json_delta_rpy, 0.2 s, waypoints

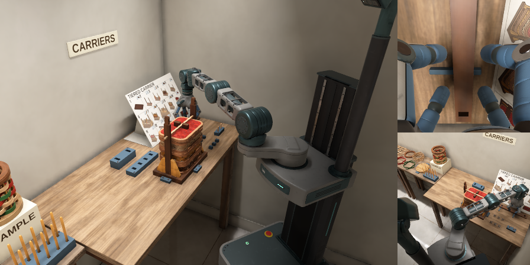R 238 -632 862, 0 0 -100, -15 -99 0, 64, tips 0 -41 157, 41 0 157, 0 41 157, -41 0 157. Base. Camera 899 775 1646, -41 -77 -49, -89 45 2

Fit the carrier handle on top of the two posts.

{"arm": {"position": {"x": -1.0, "y": -0.1, "z": -13.2}, "rotation": {"roll": -0.2, "pitch": -0.1, "yaw": -0.4}, "thumb": {"thumb_x": 0.0, "thumb_y": -0.1, "thumb_z": 0.0}, "index": {"index_x": 0.6, "index_y": 0.0, "index_z": -0.4}, "middle": {"middle_x": 0.0, "middle_y": 0.1, "middle_z": -0.1}, "ring": {"ring_x": -0.1, "ring_y": 0.0, "ring_z": -0.1}}}
